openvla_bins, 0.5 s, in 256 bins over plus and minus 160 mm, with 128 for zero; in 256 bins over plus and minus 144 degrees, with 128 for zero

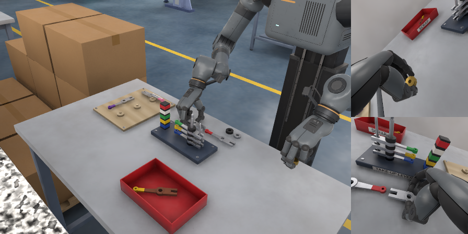R 67 29 1097, 21 93 32, -84 34 -43, 10, tips 17 27 107, 25 63 109, 6 44 71, -13 40 63. L 329 118 826, -3 84 54, 81 -30 50, 21, tips 17 -26 123, 25 -64 124, 6 -63 124, -14 -42 56. Base. Camera 619, 2 -84 -55

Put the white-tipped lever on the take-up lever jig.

129 97 108 128 128 128 0 127 124 130 128 131 130 128 128 124 128 128 125 128 128 128 128 128 128 17 128 128 128 128 128 128 128 128 128 128 128 128 128 128 128
